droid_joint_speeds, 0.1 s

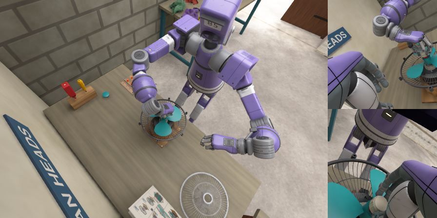R joints 102 11 -90 74 121 -96 -103, 399 33 224, 0 0 -100, -98 22 0, 24, tips 15 26 124, 24 66 125, 6 65 126, -10 40 66. L joints 39 60 14 103 106 -90 -39, 420 322 350, 15 -26 -95, -47 83 -31, 28, tips 15 -25 124, 24 -69 125, 6 -68 125, -10 -40 66. Torso joints 492. Base. Camera 760 291 1040, -41 -30 -86, -70 71 8

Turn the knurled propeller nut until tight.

[-0.04, 0.27, 0.06, 0.29, 0.02, 0.43, 0.67, 0.90, 0.008, 0.051, -0.008, 0.000, 0.000, 0.000, 0.000, 0.003, -0.011, 0.000, 0.000, 0.000, 0.01, 0.00, -0.01, 0.01, 0.00, 0.00, 0.01, 0.70, 0.000, 0.000, 0.000, 0.000, 0.000, 0.000, 0.000, 0.000, 0.000, 0.000, 0.000, 0.000, 0.000, 0.000, 0.000, 0.00]
